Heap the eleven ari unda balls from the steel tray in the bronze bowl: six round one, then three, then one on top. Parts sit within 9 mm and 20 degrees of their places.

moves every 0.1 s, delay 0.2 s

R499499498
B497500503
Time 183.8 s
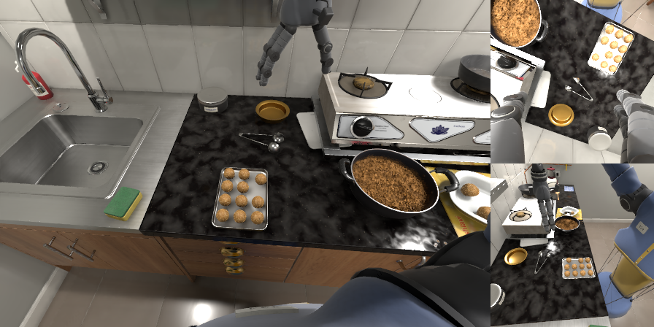C550 R534569388500600500404500473152t500408677i515590678m485590678e626464333 E485549

B490501511
B481502523
B471503534
B461504545
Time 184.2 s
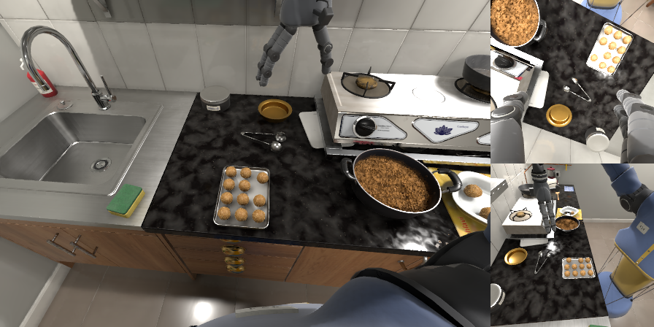C550 R533570387499600500404499473152t500408677i515590678m485590678e627464332 E485549

B453504554
B446504563
B439504570
R500499500 B434504576
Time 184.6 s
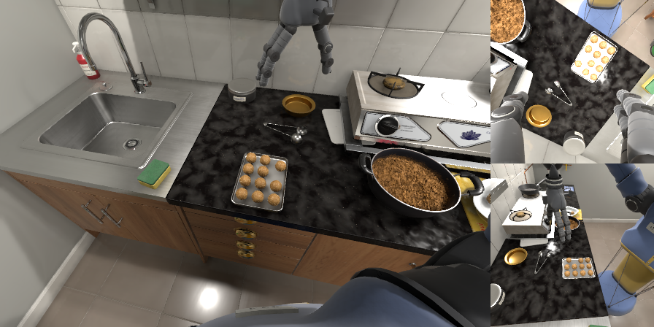C550 R533569387500600500404500473152t500408677i515590678m485590678e629464332 E485549

B431504580
B429504582
B428504582
B430504581
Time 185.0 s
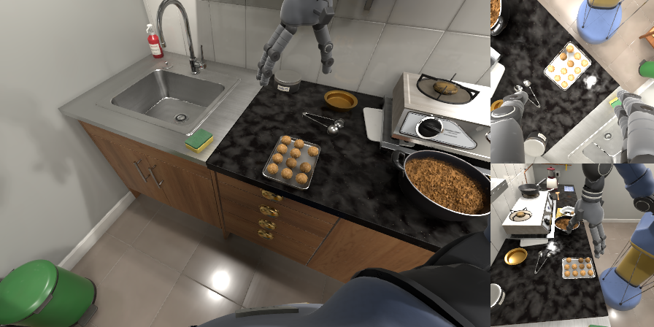C550 R534569388500600500404500473152t500408677i515590678m485590678e630464332 E485549

B433504578
B437504573
B443504566
B450503558
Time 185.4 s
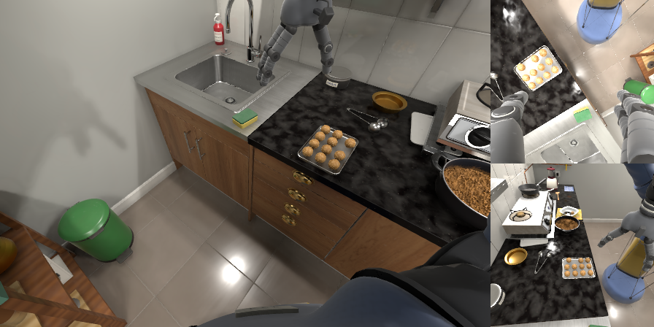C550 R534569388500600500404500473152t500408677i515590678m485590678e629464333 E485549

B457503549
B466503538
B476503527
B487501516
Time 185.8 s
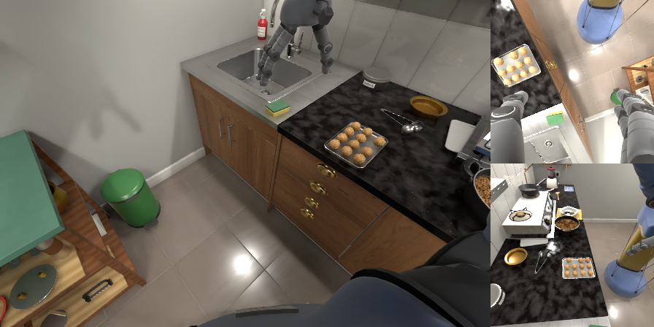C550 R534569389500600500404500473152t500408677i515590678m485590678e628465334 E485549

hold
hold
hold
hold
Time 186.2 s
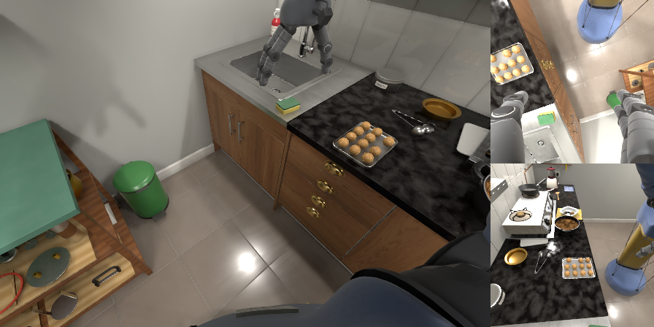C550 R534570389500600500404500473152t500408677i515590678m485590678e626465334 E485549

hold
hold
hold
hold
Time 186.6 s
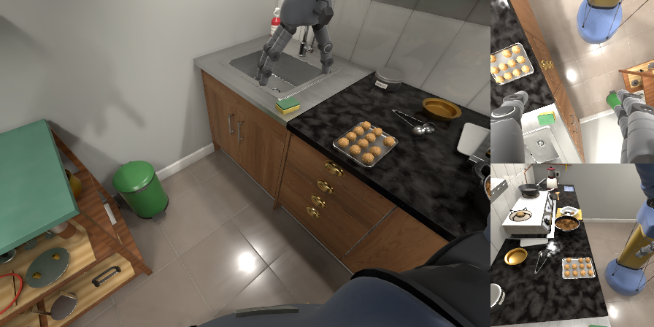C550 R533569388500600500404500473152t500408677i515590678m485590678e626464333 E485549

E493494
R499498498 E470475
E439449
E411426
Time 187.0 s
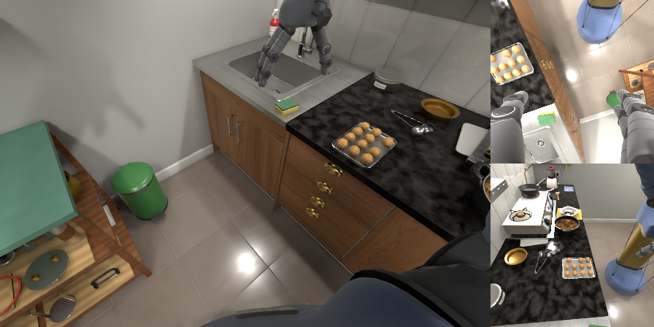C549 R532570388499600500404499472152t500408677i515590678m485590678e625465334 E484549

E402418
E416430
E447455
hold
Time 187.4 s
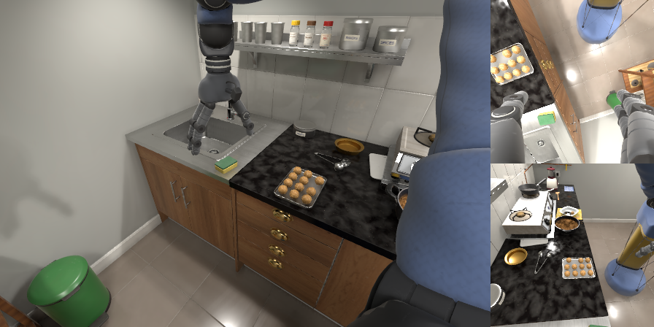C533 R477575387500600500419499441152t500408677i515590678m485590678e583470367 E465532

hold
hold
hold
hold
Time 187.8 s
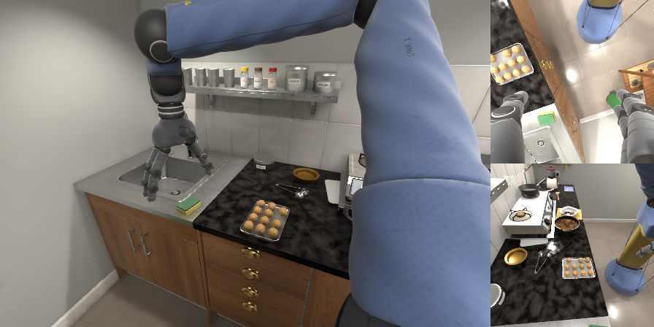C526 R456578382500600500428499431152t500408677i515590678m485590678e564473376 E457526

hold
R500499498
R500502498e501506502
R500507498e501511502
R500513499e501517501
R500518499e501522501
R500523498e501525502
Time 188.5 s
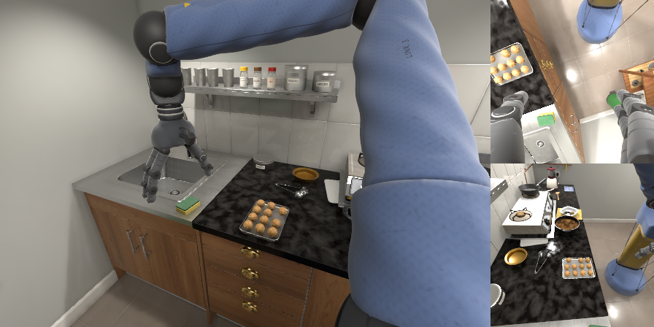C526 R456578381500600500428500431152t500408677i515590678m485590678e564472377 E457526

R500526498e500526504
R500524498e500525503
R500521498e501524502
R500519498e501524501
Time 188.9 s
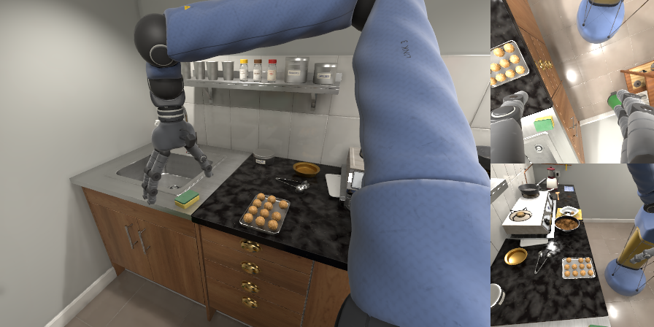C526 R456580382500600500428500431152t500408677i515590678m485590678e564472377 E457526

R500520499e501524501
R500521499e501525502
R500521499e501524502
R500519498e501523502
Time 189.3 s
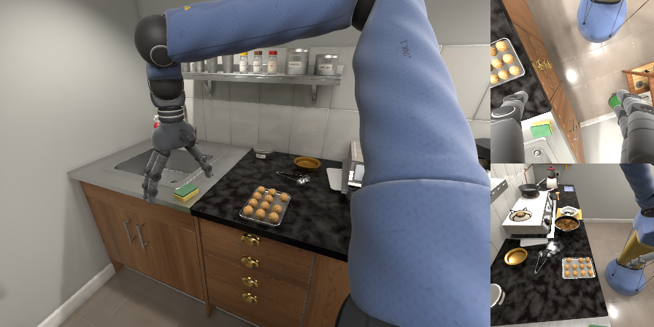C526 R456579382500600500428500431152t500408677i515590678m485590678e564472377 E457526

R500518498e501522501
R500519498e501523502
R500519499e501523502
R500519499e501523502
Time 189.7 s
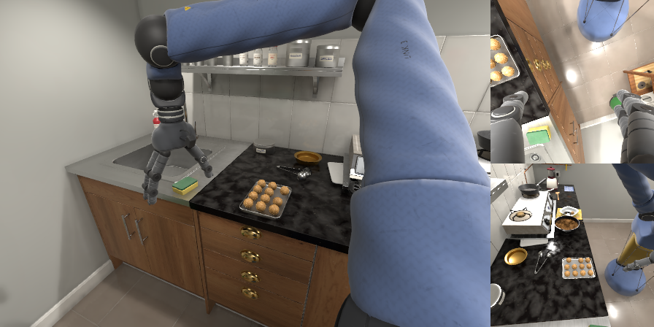C526 R456580382500600500428500431152t500408677i515590678m485590678e564472377 E457526

R500519499e501523501
R500520498e501524501
R499520498e501524501
R500520498e501524501
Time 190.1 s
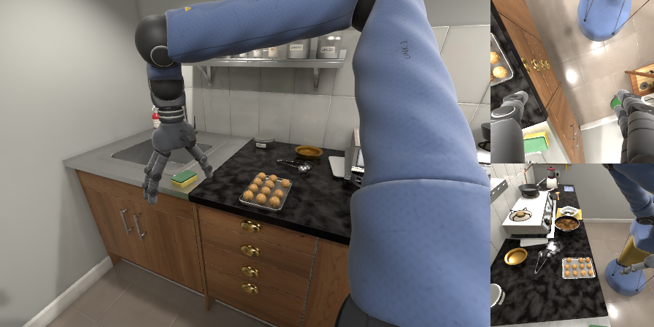C526 R456580382500600500428499431152t500408677i515590678m485590678e564472377 E457526

R500520499e501524502
R500519499e501523502
R500515499e501521500
R500510498e501517499
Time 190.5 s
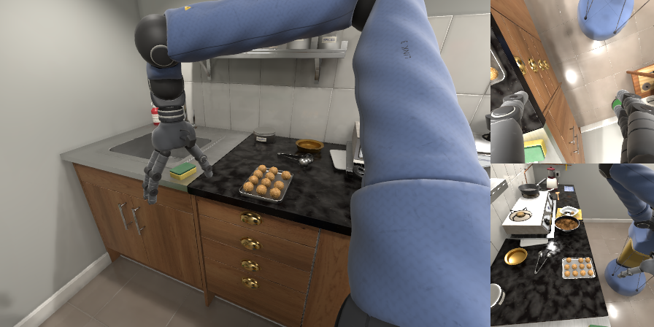C526 R456579382500600500428499431152t500408677i515590678m485590678e564472377 E457526

Re501511500
hold
hold
hold
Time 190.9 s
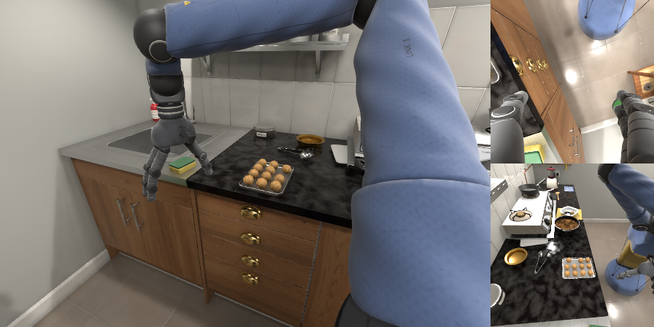C526 R456577382500600500428500431152t500408677i515590678m485590678e564473377 E457526

hold
R507498503501499501500t500502500i500498500m500498500
R515497509502499501500t500511500i500489500m500489500e518497494
R524495515502499501500t500512500i500488500m500488500e525494488
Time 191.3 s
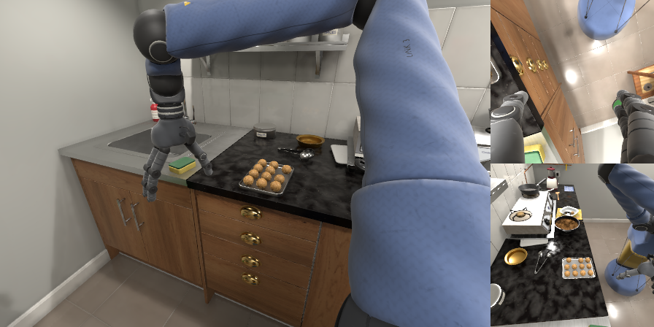C526 R456577382500600500428500431152t500408677i515590678m485590678e564473377 E457526

R530494518502499501500t500510499i500490499m500490499e530499490
R534495521502498501500t500508499i500490499m500490499e535504491
R536496523503498501500t500506500i500489500m500489500e534499487
R536496523503498501500t500506500i500488500m500488500e533501487
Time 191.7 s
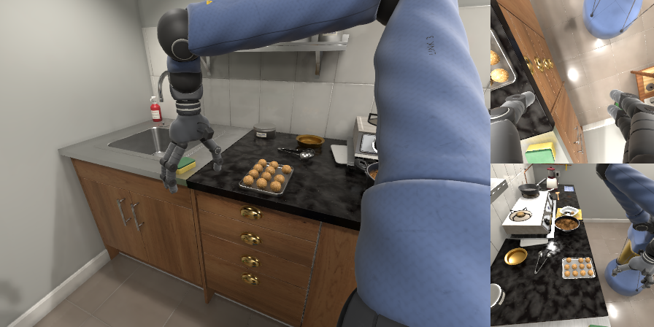C526 R467576389497600502429500429132t500422677i515576678m485576678e574472373 E457526

R536495522503499501500t500507500i500488500m500488500e532500485
R537497523502499501500t500507500i500488500m500488500e530500484
R537497523503499500500t500508500i500488500m500488500e529502486
R536498523503499500500t500508500i500488500m500488500e526500484
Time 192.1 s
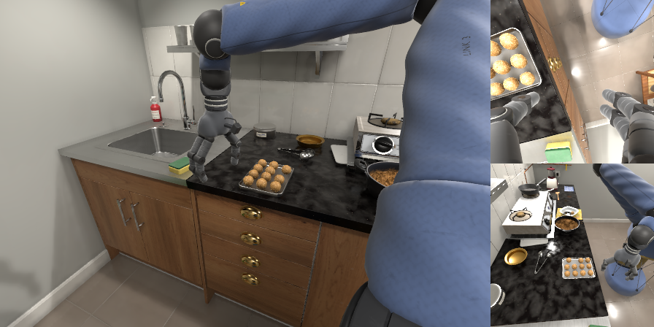C526 R481575399495600505431500428108t500431677i515561678m485561678e589472367 E457526

R536498523503499500500t500509500i500488500m500488500e525501484
R537498523503498501500t500509500i500488500m500488500e527507488
R537500523t500510500i500489500m500489500e526506488
R537501523502499501500t500509500i500495500m500495500e521501485
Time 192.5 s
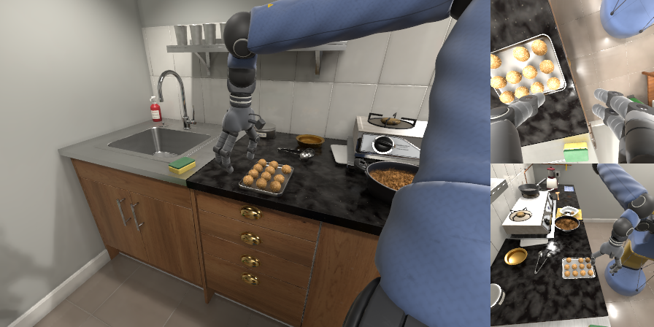C526 R496575409493599508433501426083t500441677i515546678m485546678e600472360 E457526

R536501522503499500500t500511500i500496500m500496500e521504487
R536501522503498500500t500512500i500498500m500498500e524513493
R536503523503498501500t500502500i500497500m500497500e525518496
R537504523503499501500t500509498i500491498m500491498
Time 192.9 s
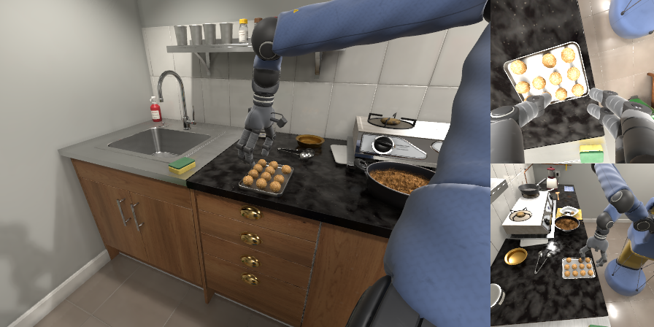C526 R511576420491599510434501425063t500453677i515539678m485539678e611474355 E457526

R537505522503499500500t500502500i500499500m500499500
R536506522502499500500t500510498i500496499m500496499
R535506521502499501500t500500501i500504501m500504501
R533507520503499501500i500504501
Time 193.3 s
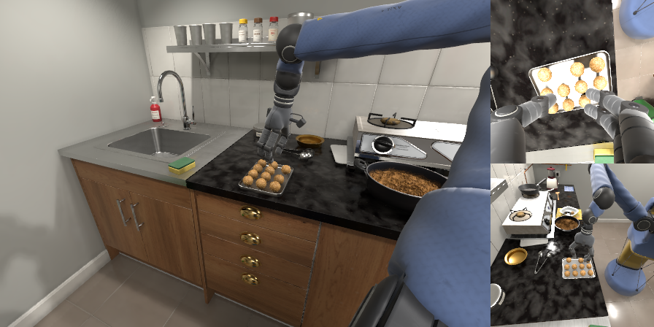C526 R526579430488599512436502423051t500461676i515534677m485534677e621481352 E457526

R531507518503499500500m500504501
R523507514502499500500t500499500i500502500
R515506509502499500500
R507503504
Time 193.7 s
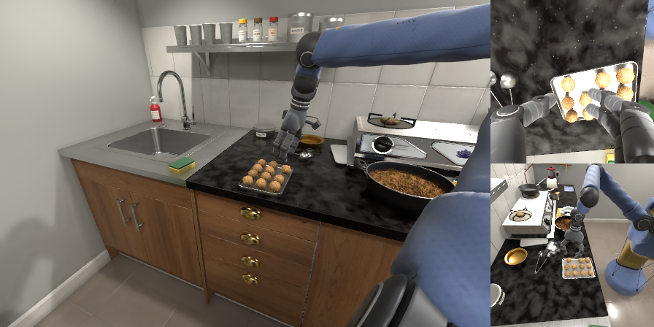C526 R539582439486598514438503422053t500461677i515537678m485537678e629488350 E457526

R502500500
hold
hold
hold
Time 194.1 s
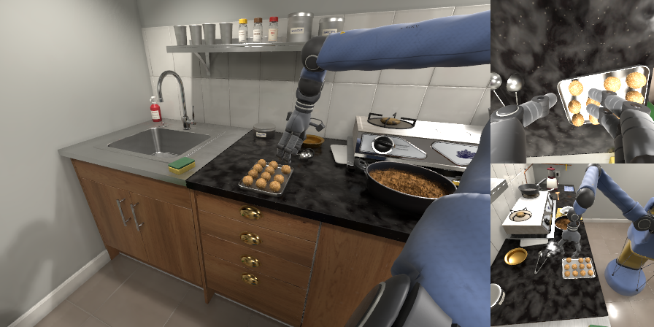C526 R542584441486598516438504422054t500461677i515538678m485537678e631490350 E457526

hold
R500497498
R499497497
R499497497
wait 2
